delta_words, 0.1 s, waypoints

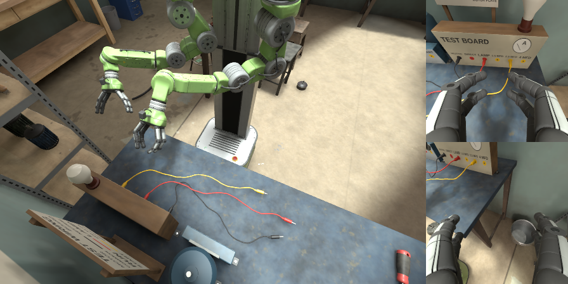R -504 695 645, 1 62 -79, -100 1 -1, 126, tips 18 -74 147, 18 74 147, -18 74 147, -18 -74 147. L -274 625 388, -32 61 -72, -91 0 41, 35, tips 18 26 147, 18 -26 147, -18 -26 146, -18 26 146. Base. Camera 1594, -3 84 55, 100 3 0

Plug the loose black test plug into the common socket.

R right 4 up 1 near 3 tipaway 0t500500500i500500500m500500500r500500500 L right 4 down 1 near 3 tipaway 0 open 1t500500500i500500500m500500500r500500500 B526598552
